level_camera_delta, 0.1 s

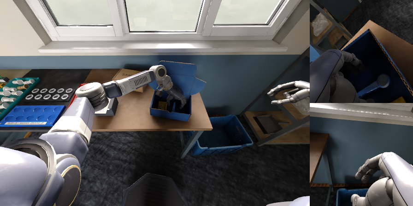R 517 359 326, -44 86 24, 34 -9 94, 29, tips 14 25 124, 24 69 126, 6 69 125, -10 40 66, -22 39 59. L 120 528 423, 0 100 0, -98 0 19, 57, tips 14 -11 125, 23 -82 126, 6 -83 126, -10 -41 66, -21 -39 59. Base. Head 10 50. Camera 575, 0 77 64, 100 0 0

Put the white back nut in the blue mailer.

R500500500500500500499t500500500i500500500m500500500r500500500l500500500 L497459501500499500499t500500500i500500500m500500500r500500500l500500500 B500500500 E500500
